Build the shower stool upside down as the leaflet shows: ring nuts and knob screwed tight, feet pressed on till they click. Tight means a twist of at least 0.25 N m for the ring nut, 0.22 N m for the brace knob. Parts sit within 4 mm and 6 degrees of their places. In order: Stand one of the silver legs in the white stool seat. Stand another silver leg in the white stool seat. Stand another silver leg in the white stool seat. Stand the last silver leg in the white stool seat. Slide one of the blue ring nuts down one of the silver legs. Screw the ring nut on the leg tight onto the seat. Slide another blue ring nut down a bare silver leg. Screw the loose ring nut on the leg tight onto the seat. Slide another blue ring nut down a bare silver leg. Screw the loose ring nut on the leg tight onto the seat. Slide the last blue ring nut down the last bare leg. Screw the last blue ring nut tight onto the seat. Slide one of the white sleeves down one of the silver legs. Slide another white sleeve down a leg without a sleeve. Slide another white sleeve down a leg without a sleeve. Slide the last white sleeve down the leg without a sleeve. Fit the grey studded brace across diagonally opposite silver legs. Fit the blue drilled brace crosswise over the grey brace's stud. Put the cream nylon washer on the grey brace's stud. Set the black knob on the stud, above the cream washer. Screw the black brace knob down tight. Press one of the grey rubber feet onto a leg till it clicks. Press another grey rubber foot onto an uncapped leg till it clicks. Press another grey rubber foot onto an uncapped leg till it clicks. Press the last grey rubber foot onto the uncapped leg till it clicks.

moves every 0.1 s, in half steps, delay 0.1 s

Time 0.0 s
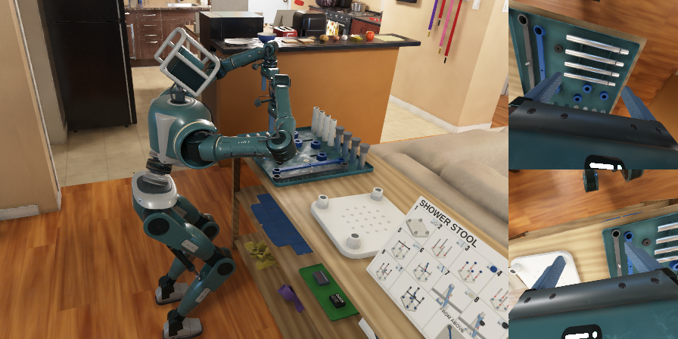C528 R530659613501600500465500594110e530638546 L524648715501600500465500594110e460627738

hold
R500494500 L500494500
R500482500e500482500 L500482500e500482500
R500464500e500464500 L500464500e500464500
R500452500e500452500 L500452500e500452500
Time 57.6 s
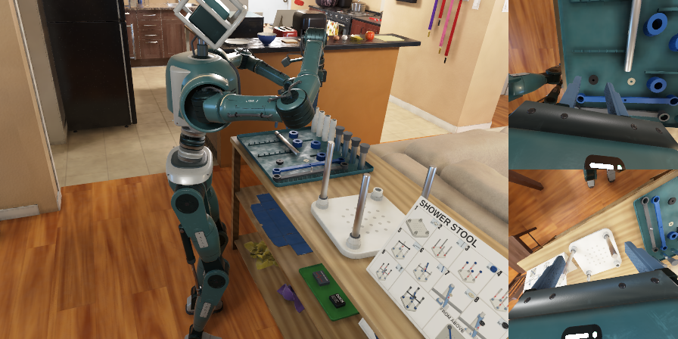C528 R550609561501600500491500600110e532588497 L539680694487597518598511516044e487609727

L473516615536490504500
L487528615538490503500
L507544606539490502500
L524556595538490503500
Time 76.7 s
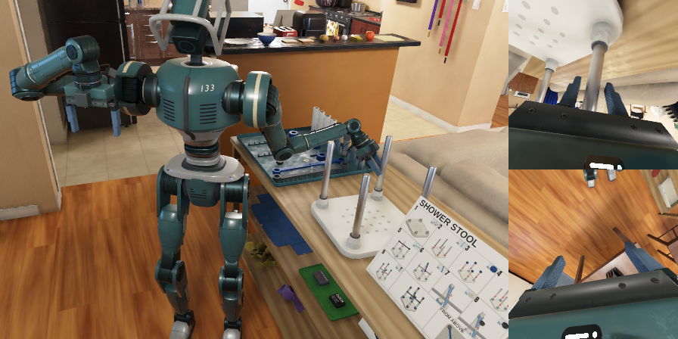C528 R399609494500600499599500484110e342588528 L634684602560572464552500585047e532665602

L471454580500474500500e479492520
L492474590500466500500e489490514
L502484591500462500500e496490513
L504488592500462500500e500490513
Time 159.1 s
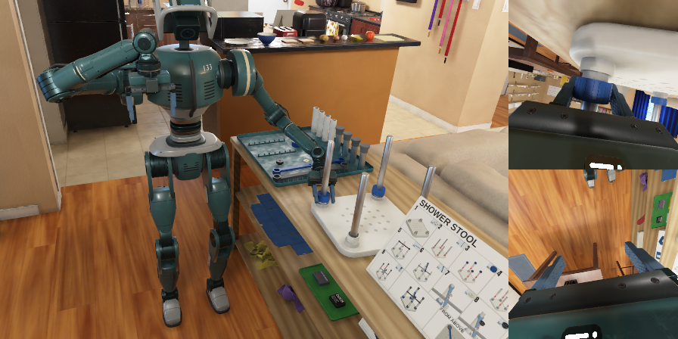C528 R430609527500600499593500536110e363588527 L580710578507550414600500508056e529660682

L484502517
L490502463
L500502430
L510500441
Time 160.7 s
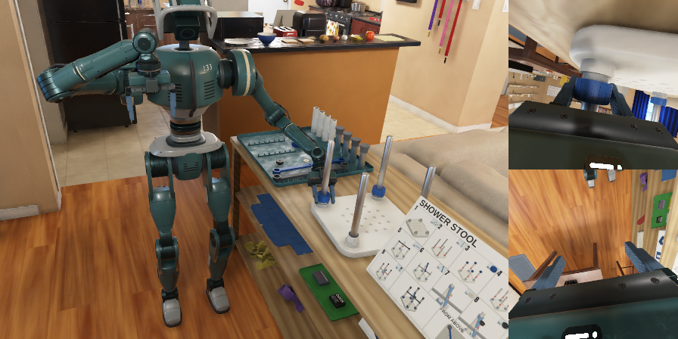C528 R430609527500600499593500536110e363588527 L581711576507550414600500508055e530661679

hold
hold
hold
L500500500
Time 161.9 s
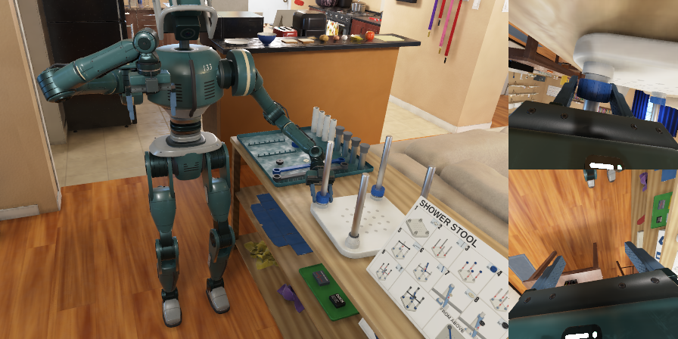C528 R430609527500600499593500536110e363588527 L579710575507550414600500508055e531661679

L506498560
L496500567
L484500540
L486500489
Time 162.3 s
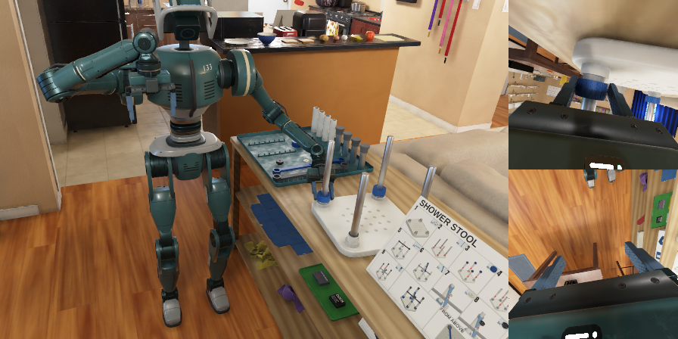C528 R430609527500600499593500536110e363588527 L580710582507550414600500508055e528660683

L497500441
L503500431
L515500459
L514502511
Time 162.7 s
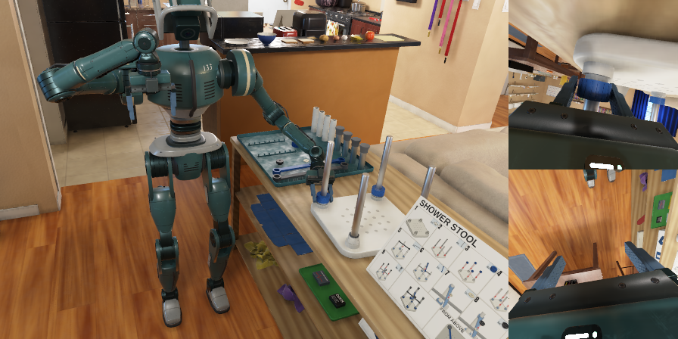C528 R430609527500600499593500536110e363588527 L579710574507550414600500508055e531661678

L505500558
L494500568
L484500540
L486500487e503496501
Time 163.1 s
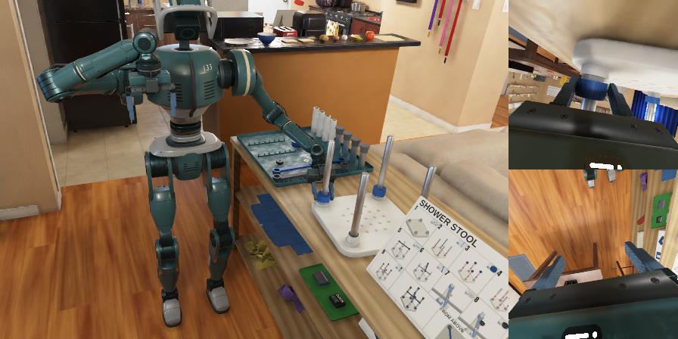C528 R430609527500600499593500536110e363588527 L579711583507550414600500508055e526660684

L497500441
L504500433
L513500460
L513500512
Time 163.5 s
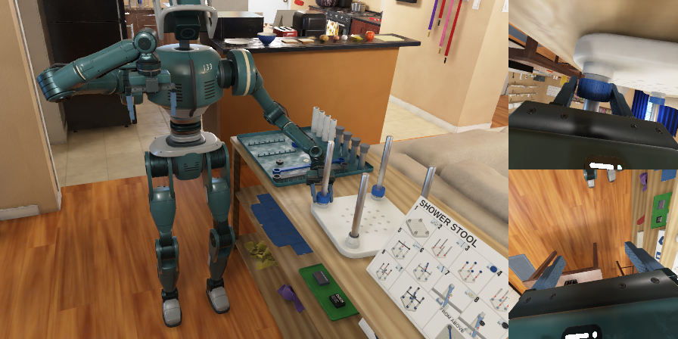C528 R430609527500600499593500536110e363588527 L579711574507550414600500508055e531661678

L503500559
L494500568
L486500539
L486500487
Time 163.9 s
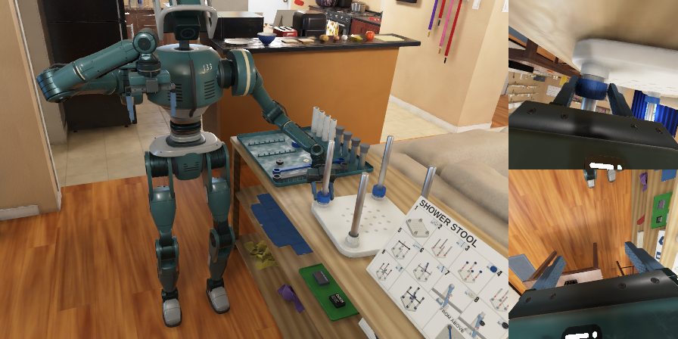C528 R430609527500600499593500536110e363588527 L580711582507550414600500508055e528660683

L497502441
L504500433
L515498459
L513500512
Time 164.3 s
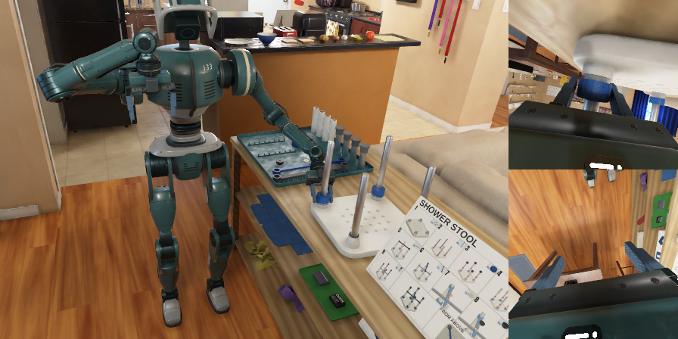C528 R430609527500600499593500536110e363588527 L579711574507550414600500508055e531661677

L505500558e483488533
L494500568
L484500540
L485500488
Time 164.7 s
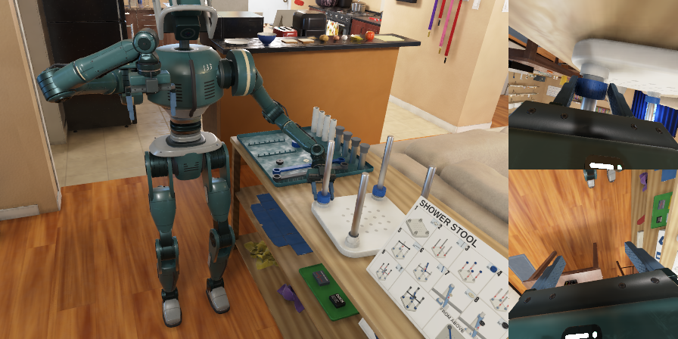C528 R430609527500600499593500536110e363588527 L580711582507550414600500508055e528659683

L497502441
L503502431
L516500460
L514500511
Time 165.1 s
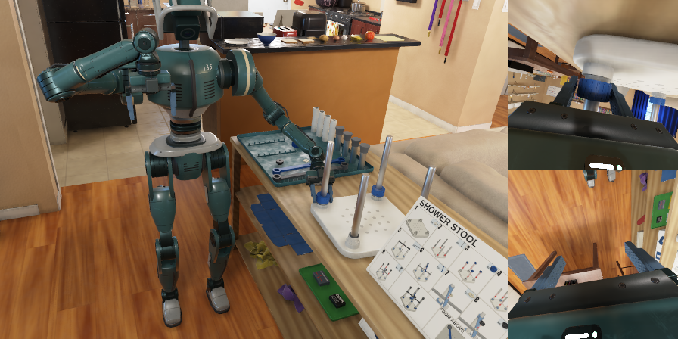C528 R430609527500600499593500536110e363588527 L579711575507550414600500508055e531661679

L505498558
L494498568
L485500541
L486500489
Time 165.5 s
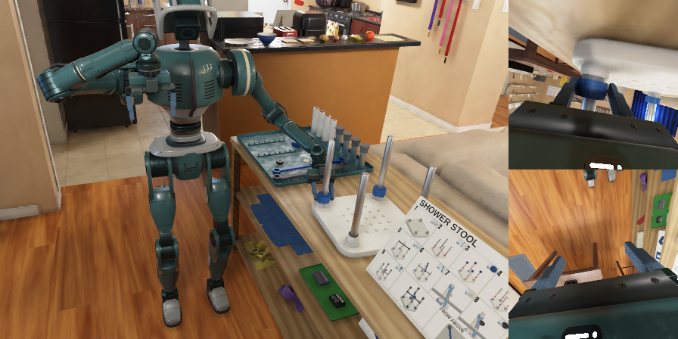C528 R430609527500600499593500536110e363588527 L580711582507550414600500508055e528660682

L497502441e530504471
L503502431
L515500459
L514500511
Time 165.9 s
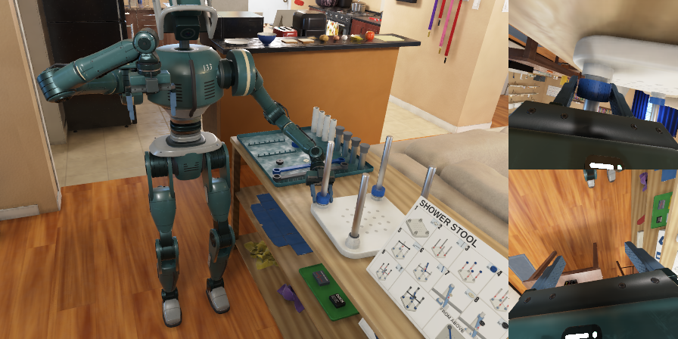C528 R430609527500600499593500536110e363588527 L579711575507550414600500508055e531660679

L505498558
L494500568
L484500540
L485500488
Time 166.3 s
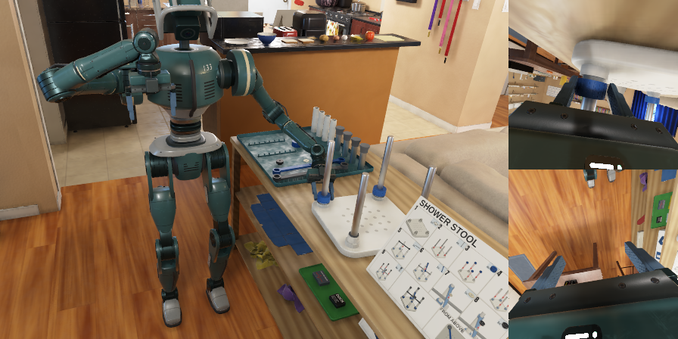C528 R430609527500600499593500536110e363588527 L580711583507550414600500508055e527659684

L497502441
L505502430
L515500459
L513500512
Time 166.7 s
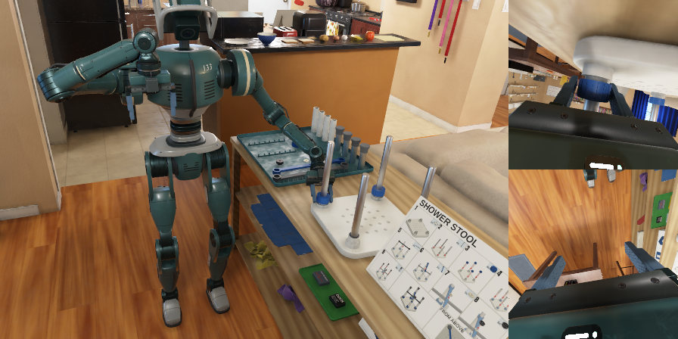C528 R430609527500600499593500536110e363588527 L579711575507550414600500508055e531661679

L503498559
L499498568
L499500541
hold
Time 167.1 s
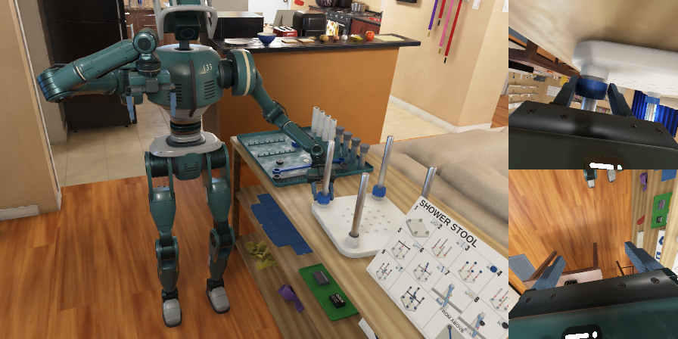C528 R430609527500600499593500536110e363588527 L580711583507550414600500508055e527660683

hold
hold
L493500495
L486502487
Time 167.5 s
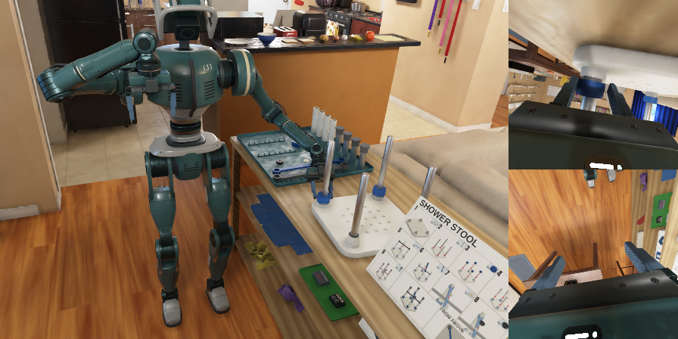C528 R430609527500600499593500536110e363588527 L580711584507550414600500508055e527660683

L489502456e520500483
L500502430
L511500443
L516500483
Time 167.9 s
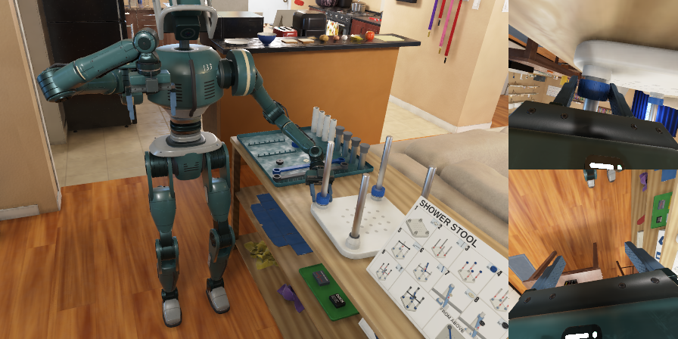C528 R430609527500600499593500536110e363588527 L579711574507550414600500508055e532661677

L508500538
L502498571
L489500557
L484500517
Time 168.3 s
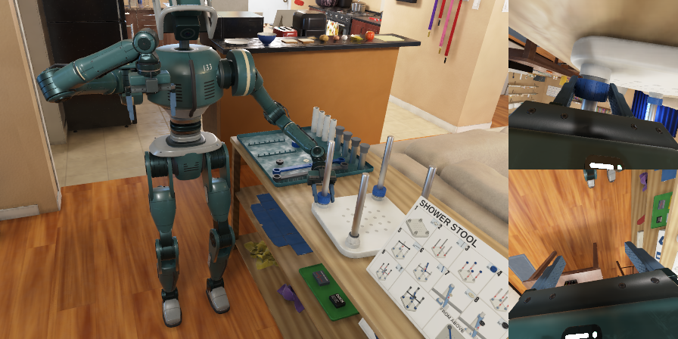C528 R430609527500600499593500536110e363588527 L580711580507550414600500508055e530660681

L490500463
L500502430
L511500443
L517500485
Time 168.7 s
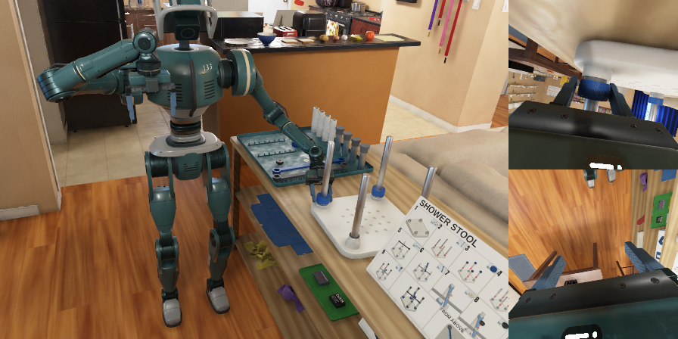C528 R430609527500600499593500536110e363588527 L579711576507550414600500508055e530661679

L510500537
L502498569
L487500558
L482500518
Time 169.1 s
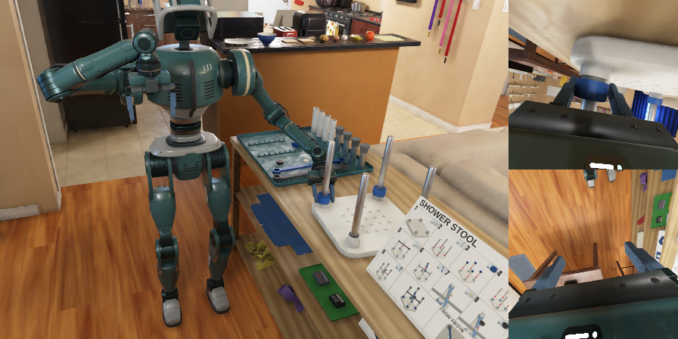C528 R430609527500600499593500536110e363588527 L580711580507550414600500508055e529660681

L490500463e518500486
L500502430
L511500443
L517498485
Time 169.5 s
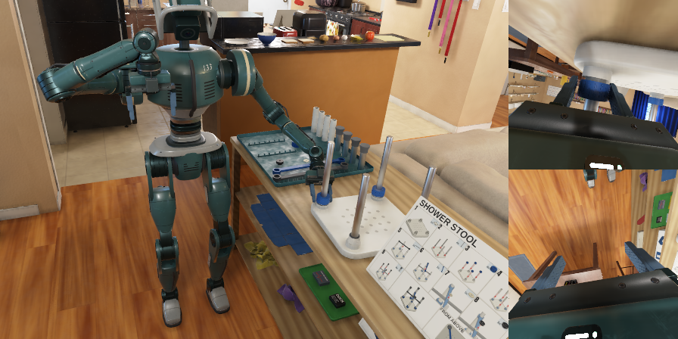C528 R430609527500600499593500536110e363588527 L579711576507550414600500508055e531660679

L510500537
L502498569500498500500
L494500550500492500500
L497500508500484500500
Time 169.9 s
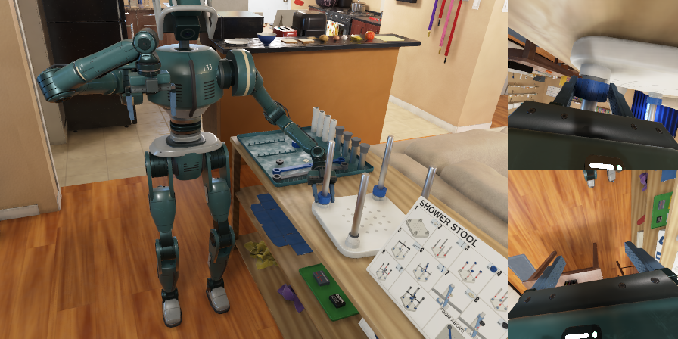C528 R430609527500600499593500536110e363588527 L580711582508550414600500509055e528659683

L500500482500478500500
L499500480500478500500
hold
L498498496500496500500
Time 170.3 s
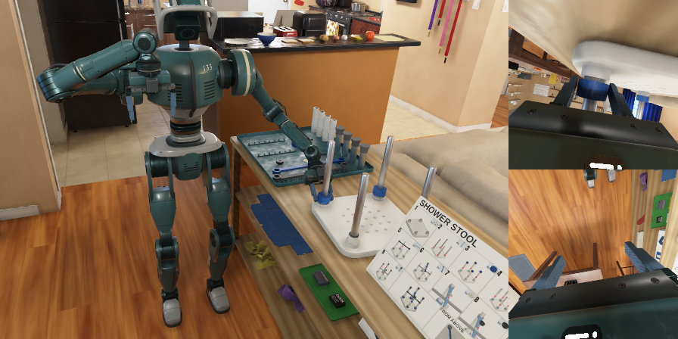C528 R430609527500600499593500536110e363588527 L580711579520550416597500523055e529658684

hold
L499500498500500500491
hold
hold
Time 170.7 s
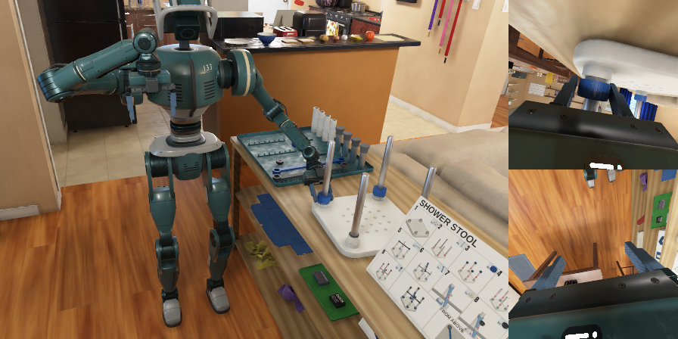C528 R430609527500600499593500536110e363588527 L580711579521550416597500524054e529658684

L497500499
L497500499500504500500
L496500500500516500493
L495500498500532500504
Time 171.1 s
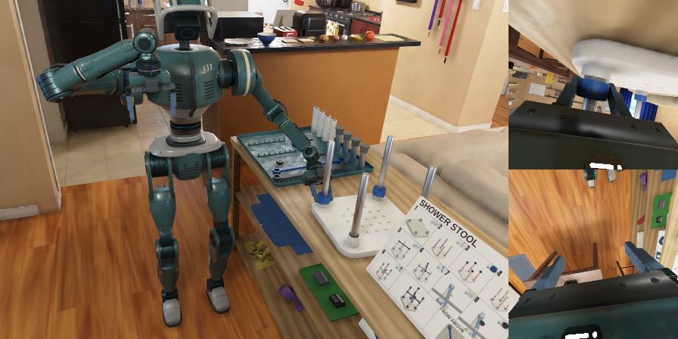C528 R430609527500600499593500536110e363588527 L580711579519550416597500522051e529658684

L493500499500542500500
L493500499500542500500
L494500496500534500500
L495500496500524500500
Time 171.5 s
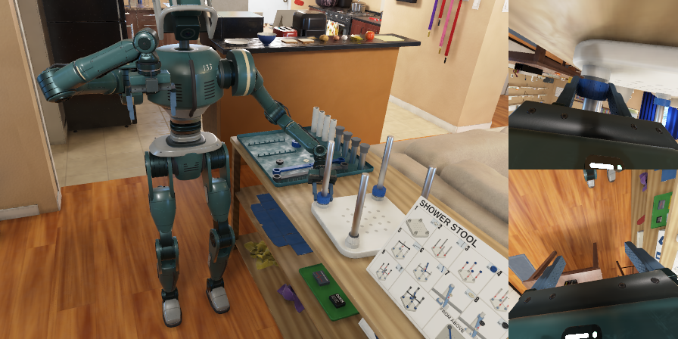C528 R430609527500600499593500536110e363588527 L579711579497550413600500497050e531660680

hold
hold
hold
L497500499501506502516
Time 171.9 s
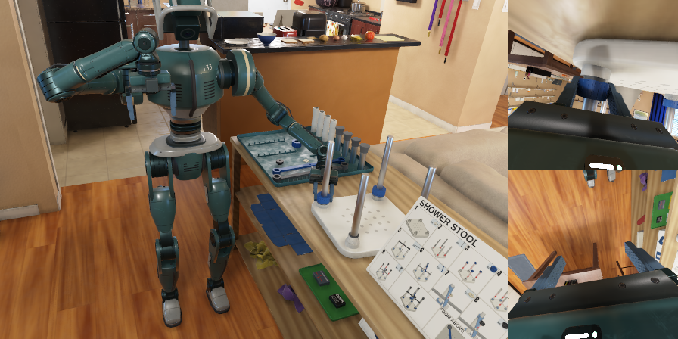C528 R430609527500600499593500536110e363588527 L579711579493550414600499491050e533660678

hold
hold
hold
L504492512506494499500
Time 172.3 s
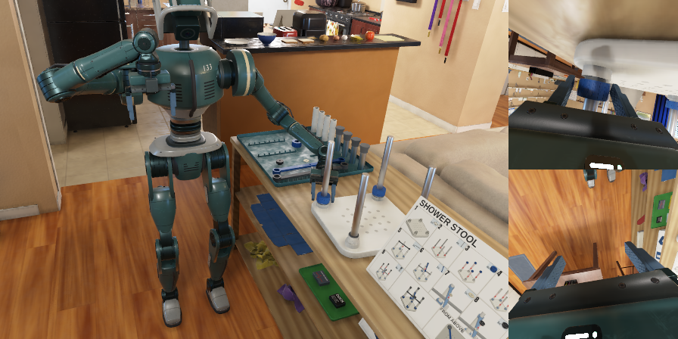C528 R430609527500600499593500536110e363588527 L579711579490551414599500489066e534659677

L507478532518484500500e518448549
L510468551525474501508
L515464555527470500500
L526466556521468501500
